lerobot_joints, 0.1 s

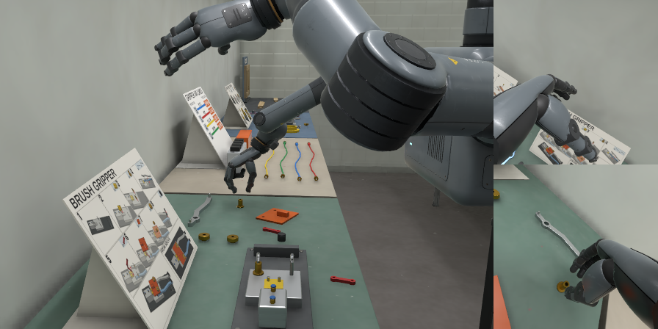R joints 25 97 -59 76 135 -27 -40, 472 -649 65, -1 1 -100, 100 3 -1, 27, tips 16 25 124, 25 69 125, 6 68 125, -13 40 67. L joints 76 57 -33 119 -127 89 -54, 539 3 500, 49 -68 -55, -80 -60 4, 96, tips 17 13 122, 29 -106 123, 6 -107 125, -18 -107 121. Torso joints 686. Base. Camera 444 855 505, 1 -97 -23, -100 -1 0
{"right_j1.pos": 24.6, "right_j2.pos": 96.7, "right_j3.pos": -58.5, "right_j4.pos": 75.8, "right_j5.pos": 135.3, "right_j6.pos": -26.6, "right_j7.pos": -39.7, "right_grip.pos": 28, "right_thumb_x.pos": 16.4, "right_thumb_y.pos": 24.9, "right_thumb_z.pos": 123.9, "right_index_x.pos": 25.5, "right_index_y.pos": 68.6, "right_index_z.pos": 124.8, "right_middle_x.pos": 5.6, "right_middle_y.pos": 68.3, "right_middle_z.pos": 124.8, "right_ring_x.pos": -13.1, "right_ring_y.pos": 40.2, "right_ring_z.pos": 66.6, "left_j1.pos": 76.4, "left_j2.pos": 57.2, "left_j3.pos": -33.4, "left_j4.pos": 118.9, "left_j5.pos": -127.1, "left_j6.pos": 88.6, "left_j7.pos": -54.2, "left_grip.pos": 100, "left_thumb_x.pos": 16.8, "left_thumb_y.pos": 12.6, "left_thumb_z.pos": 122.0, "left_index_x.pos": 29.1, "left_index_y.pos": -106.0, "left_index_z.pos": 123.5, "left_middle_x.pos": 5.6, "left_middle_y.pos": -106.9, "left_middle_z.pos": 124.6, "left_ring_x.pos": -18.0, "left_ring_y.pos": -107.0, "left_ring_z.pos": 121.0, "t1.pos": 685.8, "forward.pos": 0.0, "left.pos": 0.0, "turn_left.pos": 0.0}

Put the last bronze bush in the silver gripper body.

{"right_j1.pos": 24.5, "right_j2.pos": 96.6, "right_j3.pos": -58.7, "right_j4.pos": 75.9, "right_j5.pos": 134.9, "right_j6.pos": -26.2, "right_j7.pos": -39.6, "right_grip.pos": 28, "right_thumb_x.pos": 16.5, "right_thumb_y.pos": 24.8, "right_thumb_z.pos": 123.9, "right_index_x.pos": 25.1, "right_index_y.pos": 68.7, "right_index_z.pos": 124.7, "right_middle_x.pos": 5.6, "right_middle_y.pos": 68.3, "right_middle_z.pos": 124.7, "right_ring_x.pos": -13.3, "right_ring_y.pos": 40.2, "right_ring_z.pos": 65.9, "left_j1.pos": 76.4, "left_j2.pos": 57.3, "left_j3.pos": -33.3, "left_j4.pos": 119.0, "left_j5.pos": -127.0, "left_j6.pos": 88.6, "left_j7.pos": -54.1, "left_grip.pos": 100, "left_thumb_x.pos": 16.8, "left_thumb_y.pos": 12.6, "left_thumb_z.pos": 122.0, "left_index_x.pos": 29.1, "left_index_y.pos": -105.9, "left_index_z.pos": 123.5, "left_middle_x.pos": 5.6, "left_middle_y.pos": -106.9, "left_middle_z.pos": 124.6, "left_ring_x.pos": -18.0, "left_ring_y.pos": -107.0, "left_ring_z.pos": 121.0, "t1.pos": 685.9, "forward.pos": -0.1, "left.pos": 0.0, "turn_left.pos": 0.0}
